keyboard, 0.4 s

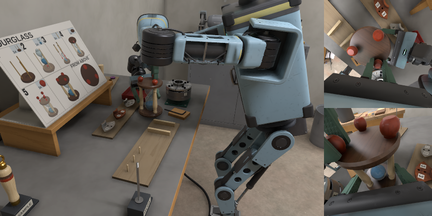R -58 488 1017, 35 48 -81, -92 1 -40, 88. L -30 388 1038, 0 100 1, -33 -1 94, 24. Base. Camera 559, 0 47 88, 100 -1 0

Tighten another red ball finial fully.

R> x7 L> d1 s1 e1 x9
